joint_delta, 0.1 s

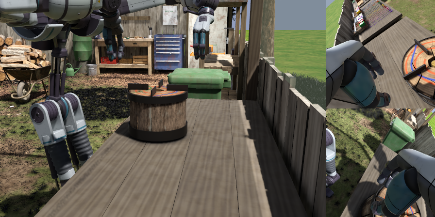R joints 105 69 -89 140 117 -61 -36, 348 -133 1198, 0 0 -100, -20 98 0, 46, tips 21 25 153, 30 92 154, 6 91 154. L joints 117 40 -110 98 122 -48 -33, 668 37 1199, 0 0 -100, -20 98 0, 47, tips 21 -24 153, 30 -91 154, 6 -92 154. Torso joints 560. Base. Camera 1059 -1359 1344, -36 90 -26, 93 37 -1

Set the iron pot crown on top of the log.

done
